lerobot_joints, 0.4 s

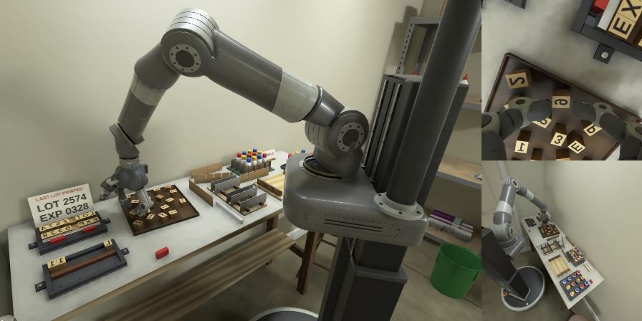R joints -25 59 -38 94 36 49 -28, 660 -28 37, 5 -2 -100, 93 -35 5, 24, tips 0 -25 158, 30 125 157, 0 22 160, -30 124 157. Torso joints 861. Base. Camera 186 667 571, 15 -91 -39, -98 -18 6
{"j1.pos": -24.7, "j2.pos": 58.6, "j3.pos": -37.7, "j4.pos": 93.5, "j5.pos": 35.8, "j6.pos": 49.0, "j7.pos": -27.8, "grip.pos": 16, "thumb_x.pos": 0.0, "thumb_y.pos": -24.8, "thumb_z.pos": 157.7, "index_x.pos": 30.3, "index_y.pos": 124.9, "index_z.pos": 156.6, "middle_x.pos": 0.0, "middle_y.pos": 22.5, "middle_z.pos": 160.1, "ring_x.pos": -30.3, "ring_y.pos": 124.4, "ring_z.pos": 156.9, "t1.pos": 860.9, "forward.pos": 0.0, "left.pos": 0.0, "turn_left.pos": 0.0}

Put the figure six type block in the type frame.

{"j1.pos": -24.4, "j2.pos": 59.3, "j3.pos": -37.2, "j4.pos": 93.3, "j5.pos": 36.4, "j6.pos": 48.2, "j7.pos": -27.9, "grip.pos": 16, "thumb_x.pos": 0.0, "thumb_y.pos": -25.2, "thumb_z.pos": 157.9, "index_x.pos": 30.3, "index_y.pos": 124.9, "index_z.pos": 156.7, "middle_x.pos": 0.0, "middle_y.pos": 22.1, "middle_z.pos": 160.1, "ring_x.pos": -30.3, "ring_y.pos": 123.9, "ring_z.pos": 157.7, "t1.pos": 861.0, "forward.pos": 0.2, "left.pos": 0.0, "turn_left.pos": 0.0}
